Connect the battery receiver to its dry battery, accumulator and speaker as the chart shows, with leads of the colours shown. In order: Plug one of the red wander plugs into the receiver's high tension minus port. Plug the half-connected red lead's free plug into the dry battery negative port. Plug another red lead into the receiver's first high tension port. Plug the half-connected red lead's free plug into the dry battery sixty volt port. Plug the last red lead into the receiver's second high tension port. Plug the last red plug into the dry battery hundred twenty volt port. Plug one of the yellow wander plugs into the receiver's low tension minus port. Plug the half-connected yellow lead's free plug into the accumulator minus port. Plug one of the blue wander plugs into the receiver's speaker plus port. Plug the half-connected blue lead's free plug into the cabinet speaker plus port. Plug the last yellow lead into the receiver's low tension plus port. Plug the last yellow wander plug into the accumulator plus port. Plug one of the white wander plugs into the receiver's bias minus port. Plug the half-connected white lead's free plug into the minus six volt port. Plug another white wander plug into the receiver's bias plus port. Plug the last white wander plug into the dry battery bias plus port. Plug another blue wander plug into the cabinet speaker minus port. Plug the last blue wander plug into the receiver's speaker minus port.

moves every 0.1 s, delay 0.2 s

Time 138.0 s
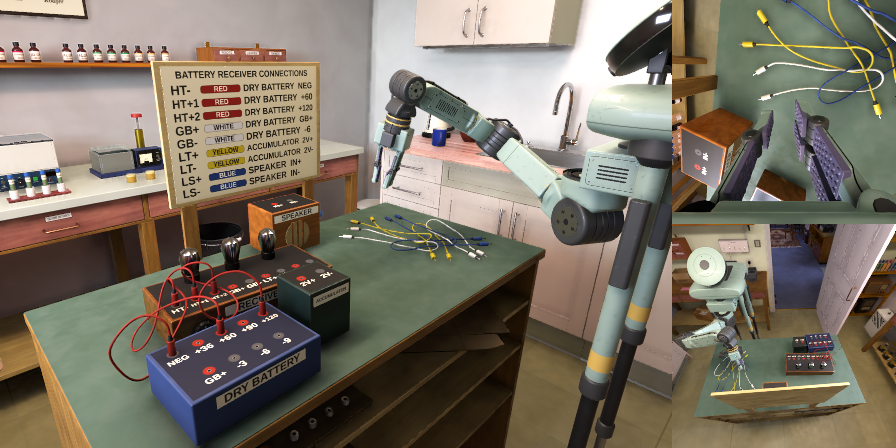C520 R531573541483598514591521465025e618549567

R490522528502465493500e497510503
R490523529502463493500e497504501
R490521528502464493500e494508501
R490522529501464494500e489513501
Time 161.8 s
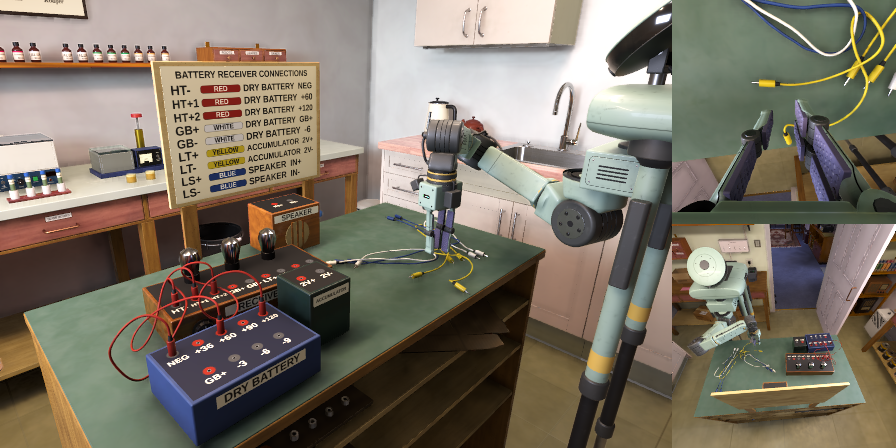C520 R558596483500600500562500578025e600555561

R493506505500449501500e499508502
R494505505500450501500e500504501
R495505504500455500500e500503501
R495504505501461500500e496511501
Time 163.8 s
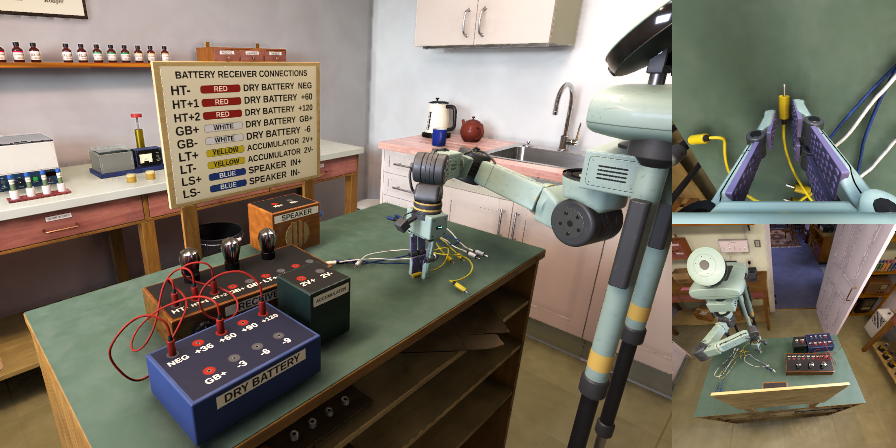C520 R553614486499600500449500586017e598568563

R500500500
hold
hold
hold
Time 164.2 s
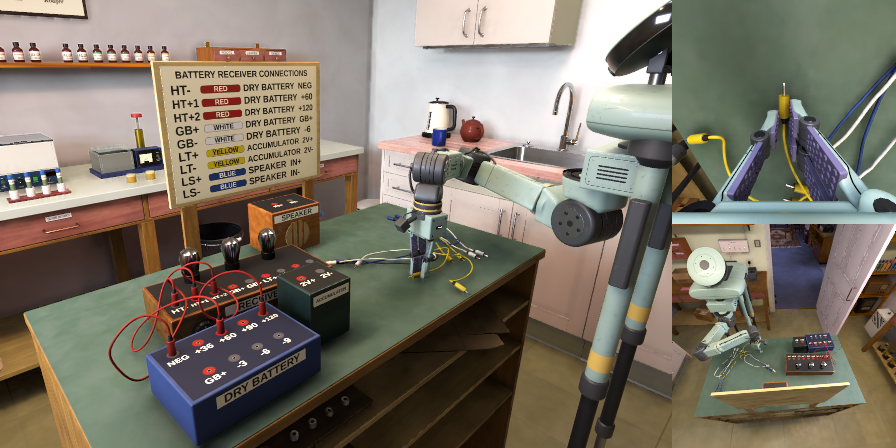C520 R553614487499600500449500586011e598568563

hold
hold
R501494503500501500500
R503487506500502500500
R505477511500503500500
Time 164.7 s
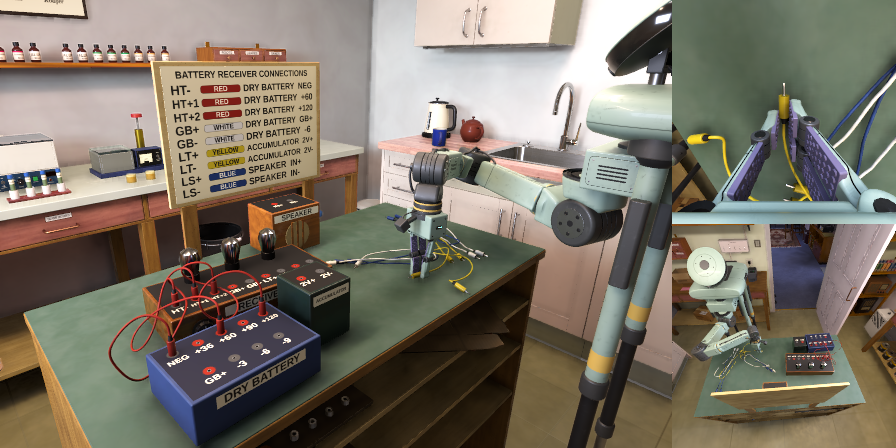C520 R553613487499600500449499586010e598568564

R507467516500504500500e521473505
R509459520500505499500e529460504
R510454522500506500500e528468503
R508455524501508501500e524479503
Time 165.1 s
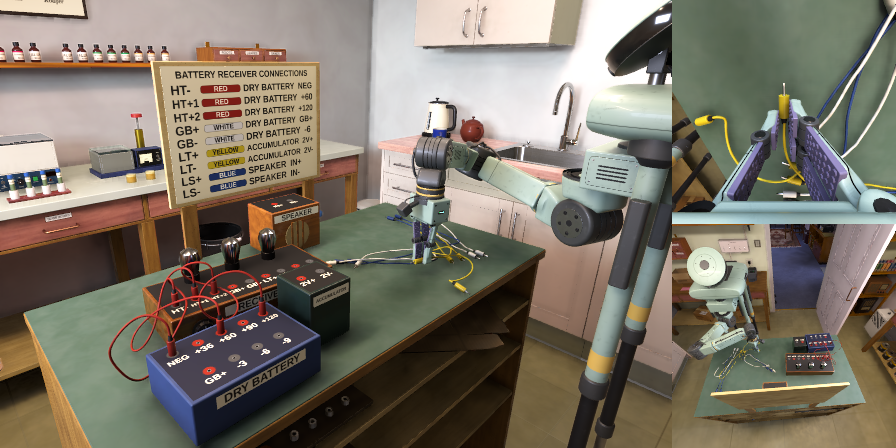C520 R555601492499600500454499589010e607557566

R506457526501510501500e523481502
R504459529501514503500e526482502
R502462532502519505500e528483502
R500464535502523507500e530483501
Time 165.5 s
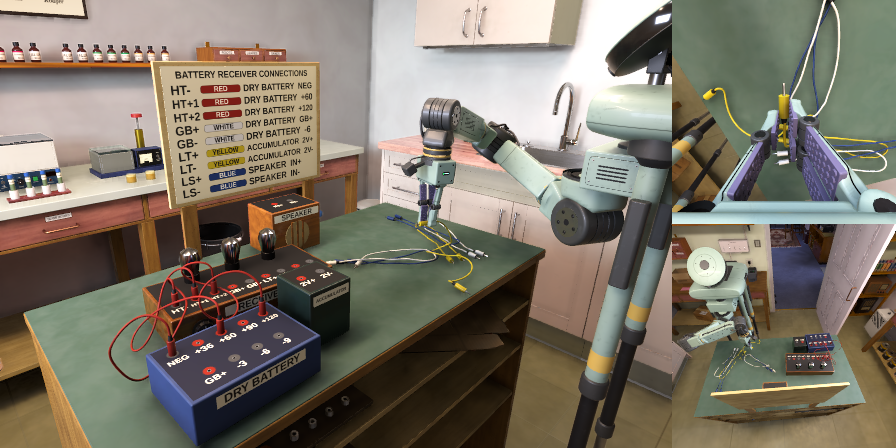C520 R559581503497600501466498594010e619549567

R498465536501525508500e531484500
R497467536500525509500e528486498
R497467536500525509500e526487497
R495468535501523510500e522486495
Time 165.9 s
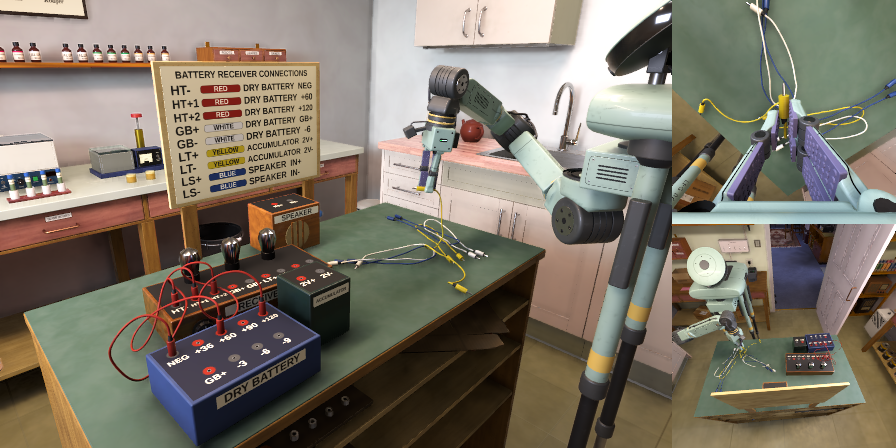C520 R558564521485599505506496600010e632542567

R492467534503523511500e519485494
R488470531505520511500e508488494
R483471528507517512500e501489494
R479473526509516513500e501486492
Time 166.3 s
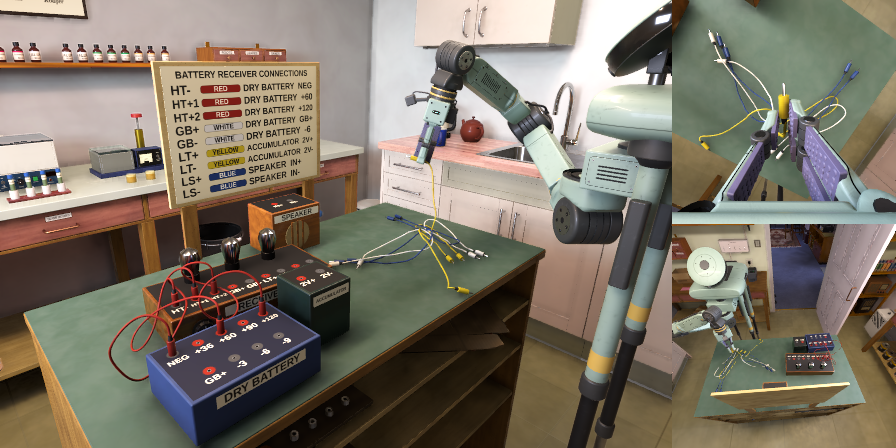C520 R556551534475596513537497593010e639536565

R477473525510515514500e501484490
R477473524511514514500e501486490
R476472525511513515500e494492494
R476472524510512515500e485502500
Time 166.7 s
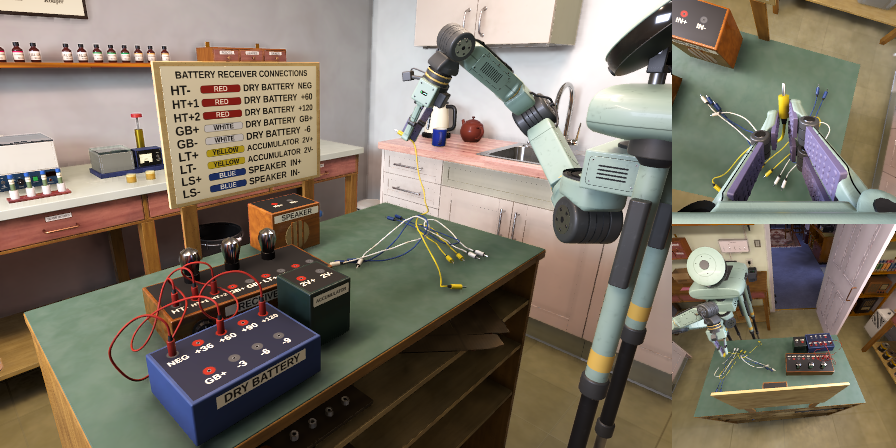C520 R547539546463587533559495581010e639530561

R477472522509510514500e484502499
R478469521510509513500e483499496
R480465518511508511500e481497494
R482465516510507509500e482493492
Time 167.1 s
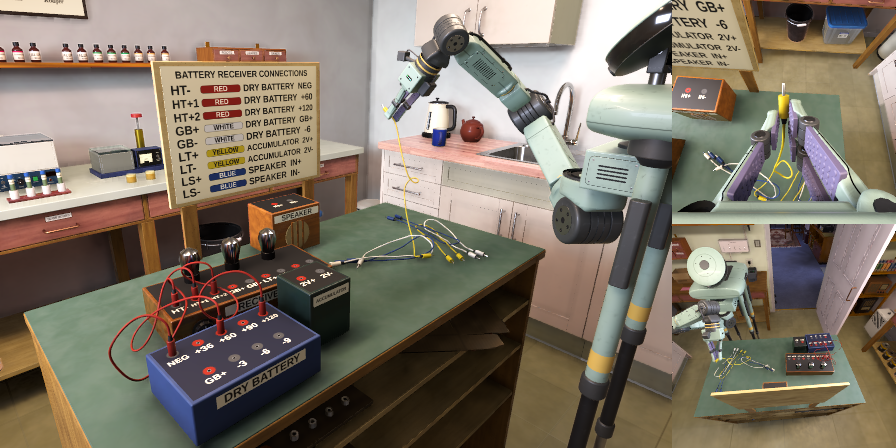C520 R536526556453572551573498569010e632530560

R483464516510506508500e480494491
R483462516510505507500e477498492
R484464515509505507500e476500492
R485467514509505507500e478500493
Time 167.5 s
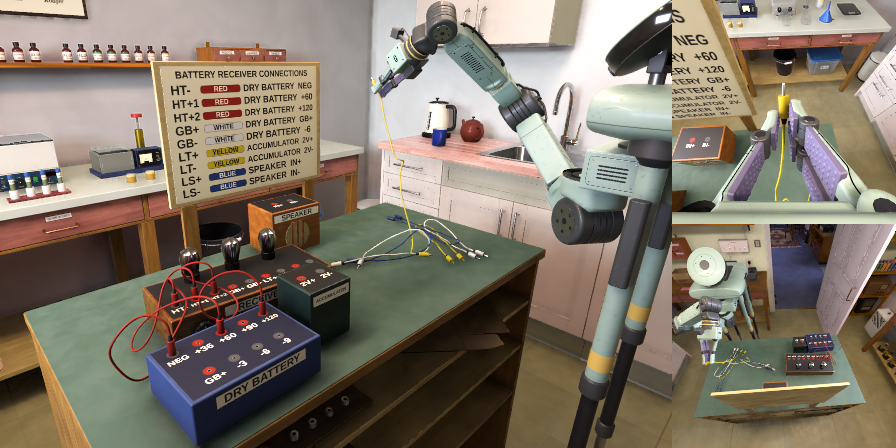C520 R529510564451557565580499561010e623528556

R487471512508504506500e481501493
R490480508506502504500e487502495
R493488505504501503500e492502498
R497494503
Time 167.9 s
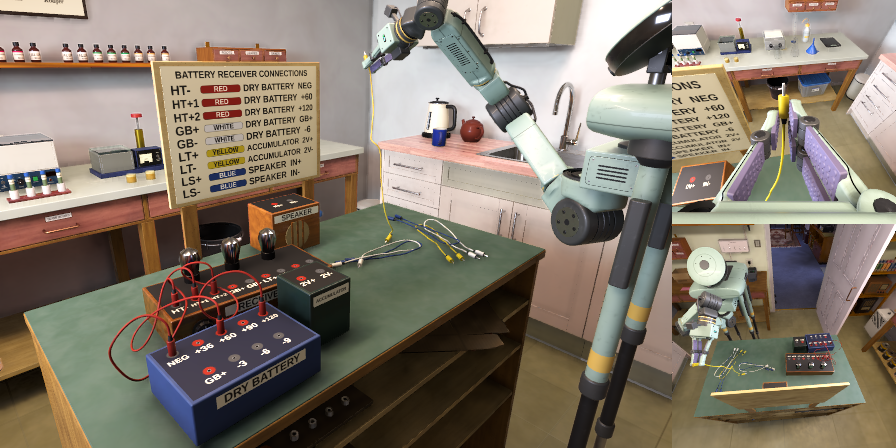C520 R523496569451545574584500555010e615527552

hold
R500500500501500500500
hold
hold
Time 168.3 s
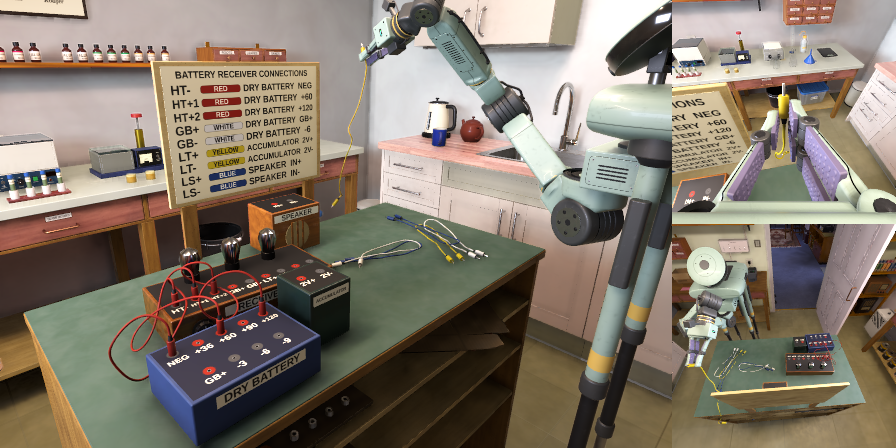C520 R522494571451542576584500554010e614527552

hold
hold
hold
hold
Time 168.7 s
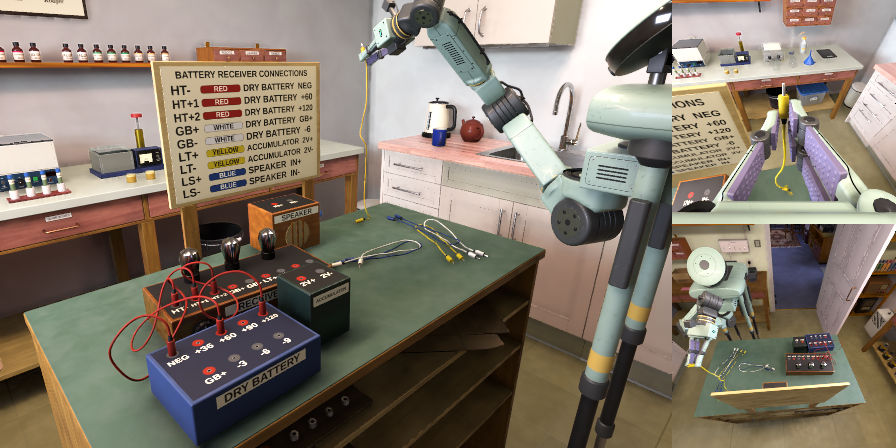C520 R522494571451542576584500554010e614527552

hold
hold
hold
hold
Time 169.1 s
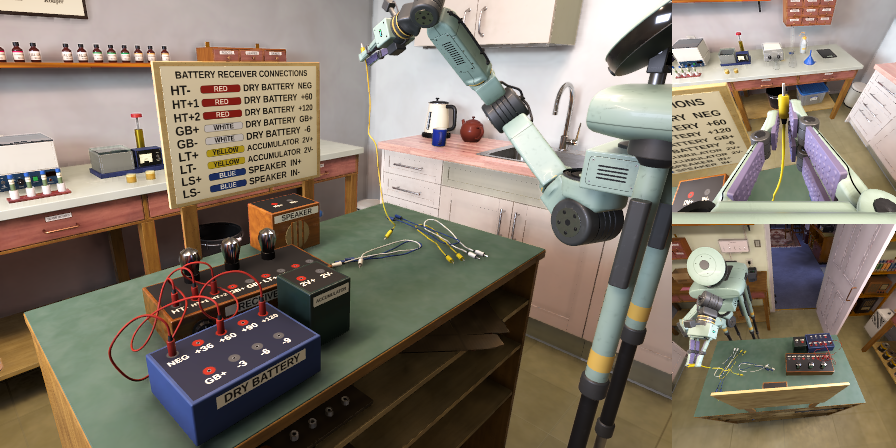C520 R522494571451542576584500554010e614527552

hold
hold
hold
hold
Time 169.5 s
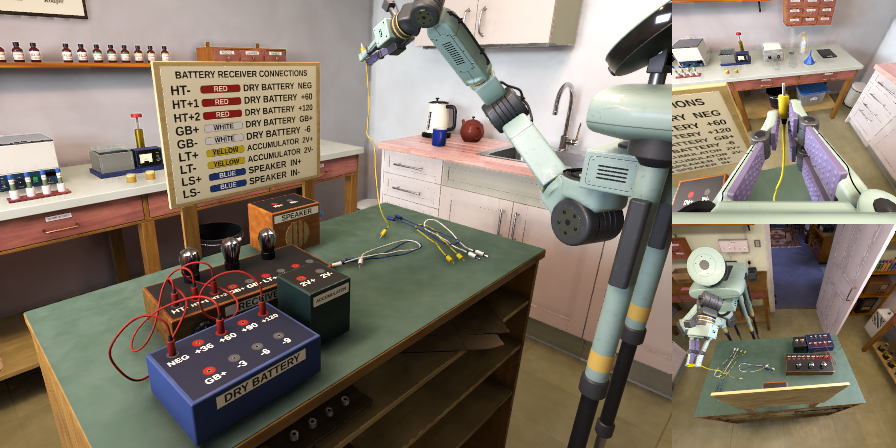C520 R522494571451542576584500554010e614527552

hold
hold
hold
hold
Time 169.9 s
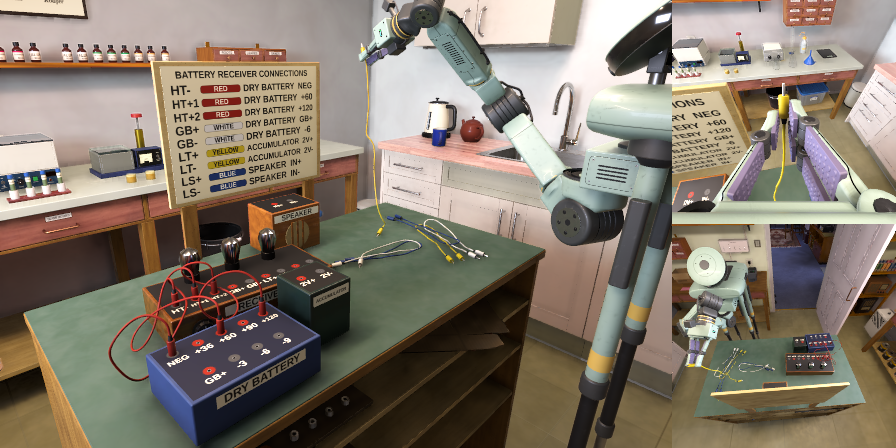C520 R522494571451542576584500554010e614527552

hold
hold
hold
hold
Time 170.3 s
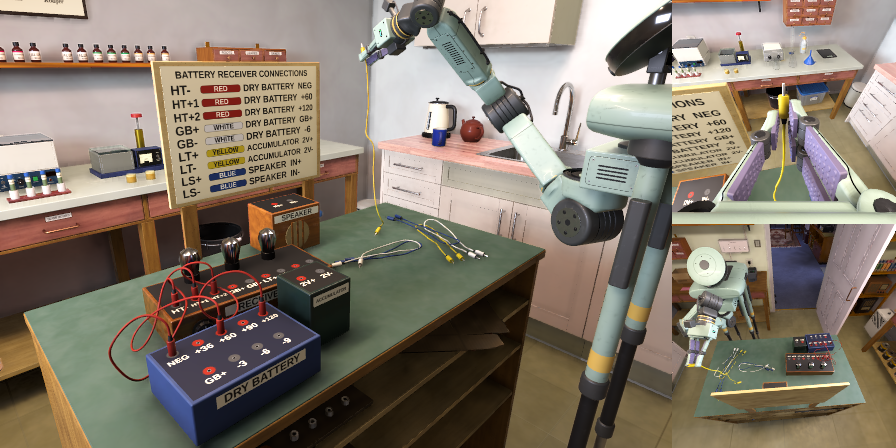C520 R522494571451542576584500554010e614527552

hold
hold
hold
hold
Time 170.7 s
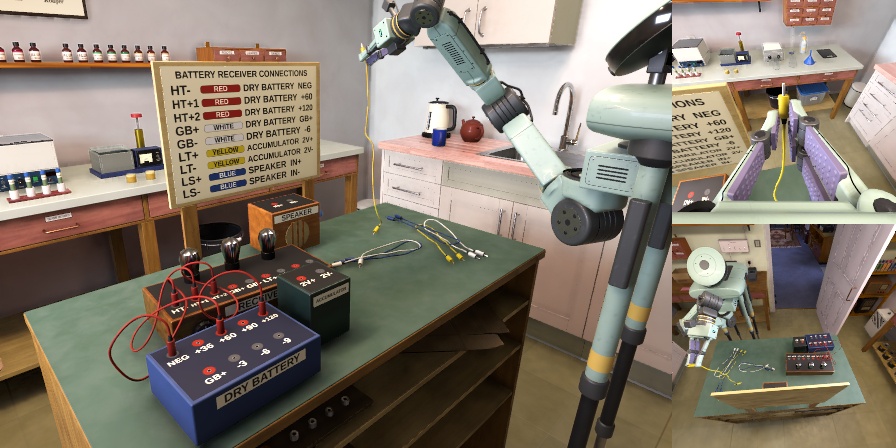C520 R522494571451542576584500554010e614527552

hold
hold
hold
hold
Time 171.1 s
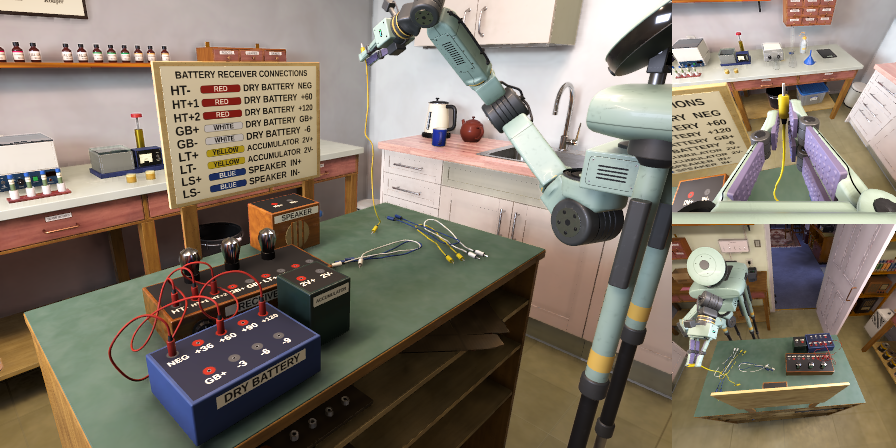C520 R522494571451542576584500554010e614527552

hold
hold
hold
hold
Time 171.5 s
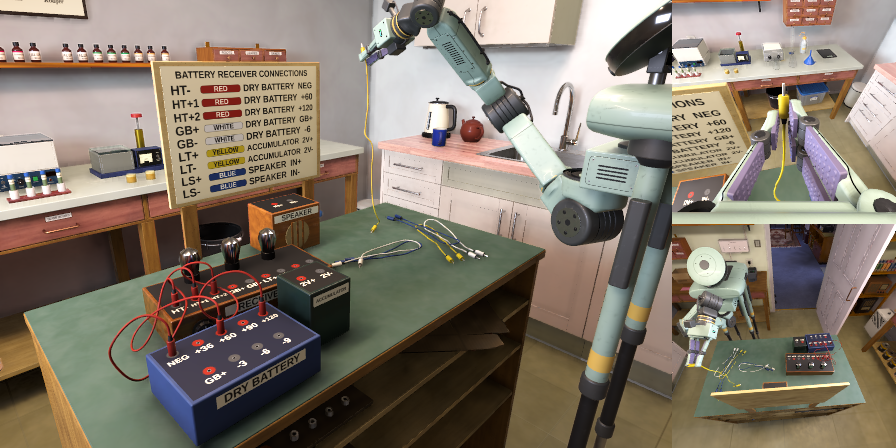C520 R522494571451542576584500554010e614527552

hold
hold
hold
hold
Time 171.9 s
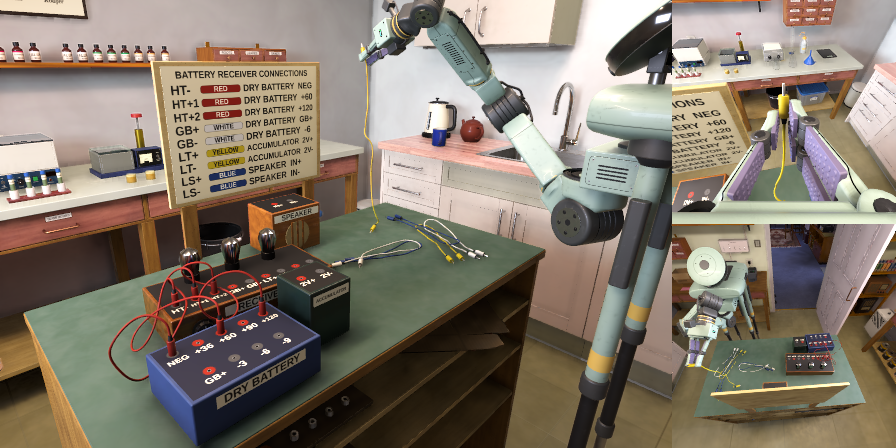C520 R522494571451542576584500554010e614527552

hold
hold
hold
hold
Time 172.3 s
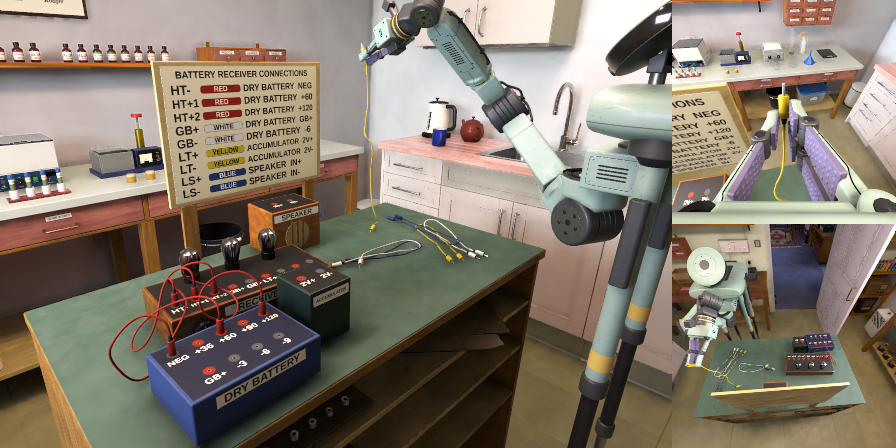C520 R522494571451542576584500554010e614527552

hold
hold
hold
hold
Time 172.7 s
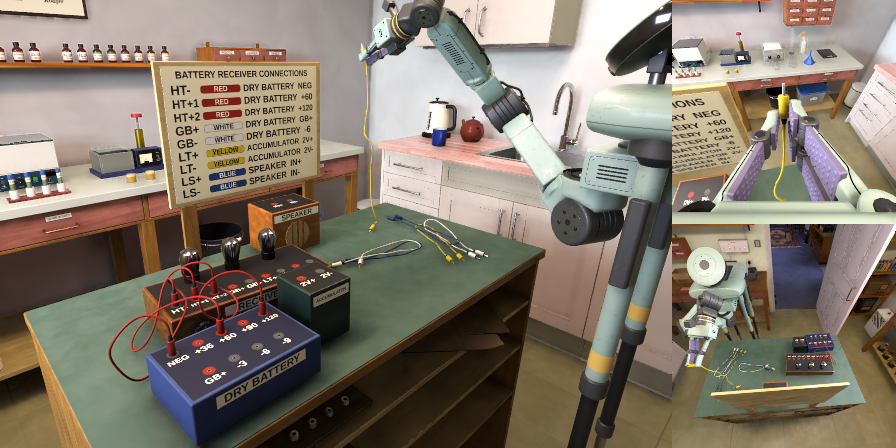C520 R522494571451542576584500554010e614527552

hold
hold
hold
R507504491
